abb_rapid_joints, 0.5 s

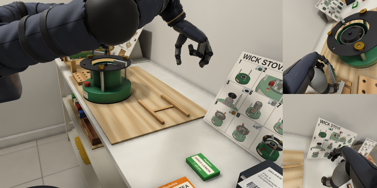R joints 117 50 -106 93 71 -87 80, 610 -330 262, 0 1 -100, 77 -64 0, 56, tips 15 11 124, 24 82 125, 6 82 126, -10 40 66, -21 39 60. L joints 99 65 -97 103 103 -55 -16, 535 254 164, 0 1 -100, -63 78 1, 40, tips 15 -9 124, 15 -82 125, 6 -45 62, -10 -43 56, -22 -42 51. Torso joints 632. Base. Camera 103 -832 479, 49 76 -43, 85 -53 2
T_ROB_R: MoveAbsJ [117.1,50.1,-106.3,93.2,71.1,-87.1,80.5], vmax, fine, tool0;
T_ROB_R: g_MoveTo 55.8;
T_ROB_R: Set_thumb [15.0,11.2,124.3];
T_ROB_R: Set_index [23.7,81.9,125.3];
T_ROB_R: Set_middle [6.1,82.2,125.5];
T_ROB_R: Set_ring [-9.7,40.4,66.2];
T_ROB_R: Set_little [-21.1,38.7,59.8];
T_ROB_L: MoveAbsJ [99.5,65.2,-97.0,103.5,103.0,-55.3,-15.7], vmax, fine, tool0;
T_ROB_L: g_MoveTo 39.8;
T_ROB_L: Set_thumb [14.9,-8.7,124.3];
T_ROB_L: Set_index [15.2,-82.1,125.4];
T_ROB_L: Set_middle [6.3,-44.9,62.3];
T_ROB_L: Set_ring [-10.5,-43.1,55.9];
T_ROB_L: Set_little [-21.8,-41.5,51.0];
Set_torso [631.6];
Set_base [0.0,0.0,0.0];

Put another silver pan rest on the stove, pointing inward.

T_ROB_R: MoveAbsJ [117.2,50.1,-106.3,93.1,71.2,-87.2,80.4], vmax, fine, tool0;
T_ROB_R: Set_thumb [15.0,11.0,124.3];
T_ROB_R: Set_index [23.6,82.1,125.3];
T_ROB_R: Set_middle [6.0,82.3,125.5];
T_ROB_R: Set_little [-20.8,38.6,59.8];
T_ROB_L: MoveAbsJ [108.0,59.2,-101.4,115.4,74.0,-63.6,47.8], vmax, fine, tool0;
T_ROB_L: g_MoveTo 24.4;
T_ROB_L: Set_thumb [15.9,-27.0,122.5];
T_ROB_L: Set_index [16.1,-63.9,122.5];
T_ROB_L: Set_middle [6.3,-44.9,62.2];
T_ROB_L: Set_ring [-10.2,-42.6,56.0];
T_ROB_L: Set_little [-21.3,-41.5,51.0];
Set_torso [630.0];
